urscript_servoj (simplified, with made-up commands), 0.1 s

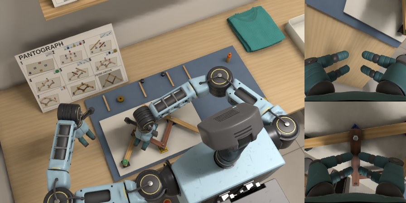R joints 86 -13 -101 82 -92 80 -35, 329 157 878, 0 0 -100, 66 -75 0, 9, tips 19 -12 109, 19 14 109, -19 13 109, -19 -12 109. L joints 91 84 -91 110 -90 90 -130, 415 399 958, 0 0 -100, -91 -41 -1, 24, tips 19 20 109, 19 -20 109, -19 -20 109, -19 20 109. Torso joints 689. Base. Camera -139 309 2242, 41 -16 -90, -39 -92 -1
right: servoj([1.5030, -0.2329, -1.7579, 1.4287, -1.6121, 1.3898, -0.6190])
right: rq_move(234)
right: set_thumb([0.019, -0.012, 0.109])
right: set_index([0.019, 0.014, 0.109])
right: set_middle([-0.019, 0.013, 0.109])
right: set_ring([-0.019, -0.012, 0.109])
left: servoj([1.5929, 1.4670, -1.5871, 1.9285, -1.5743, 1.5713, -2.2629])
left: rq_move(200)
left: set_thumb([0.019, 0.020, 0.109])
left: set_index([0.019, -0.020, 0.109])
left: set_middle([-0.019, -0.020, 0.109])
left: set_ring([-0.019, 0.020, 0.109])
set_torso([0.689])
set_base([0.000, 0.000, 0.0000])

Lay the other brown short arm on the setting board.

right: servoj([1.4947, -0.2339, -1.7679, 1.4254, -1.6199, 1.3797, -0.6192])
right: rq_move(255)
right: set_thumb([0.019, -0.004, 0.103])
right: set_index([0.019, 0.001, 0.099])
right: set_middle([-0.019, 0.001, 0.101])
right: set_ring([-0.019, -0.002, 0.102])
left: rq_move(199)
left: set_ring([-0.019, 0.019, 0.108])
set_base([0.000, 0.000, 0.0001])
